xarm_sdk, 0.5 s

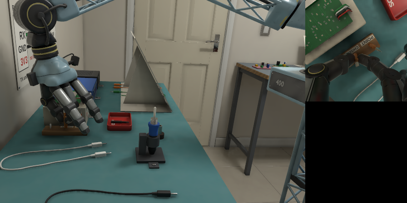R 822 -80 901, -19 -9 -98, -75 66 8, 2, tips 0 -14 175, 30 101 174, 0 12 177, -30 107 170. Camera 717 628 1186, -19 -93 -31, -98 18 6
arm.set_servo_cartesian([822.2, -79.6, 901.4, 175.2, -11.1, -130.2])
arm.set_gripper_position(12)
arm.move_thumb(0.0, -13.8, 174.9)
arm.move_index(30.3, 100.7, 173.9)
arm.move_middle(0.0, 11.6, 177.2)
arm.move_ring(-30.3, 107.3, 170.5)

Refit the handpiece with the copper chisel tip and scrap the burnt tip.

arm.set_servo_cartesian([821.5, -79.5, 929.5, 175.2, -11.1, -130.2])
arm.set_gripper_position(0)
arm.move_thumb(0.0, 0.0, 168.3)
arm.move_index(30.3, 94.9, 176.0)
arm.move_middle(0.0, -12.3, 165.1)
arm.move_ring(-30.3, 101.6, 173.7)
